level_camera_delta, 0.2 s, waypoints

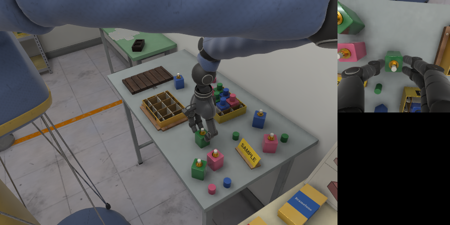R 73 684 676, -1 100 2, -48 -2 88, 42, tips 0 -33 177, 15 31 179, -15 32 178. Base. Camera 748, -5 65 76, 100 8 0

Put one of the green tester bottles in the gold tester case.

R500499500500500500485t500508497i500493497m500494499 B500500500
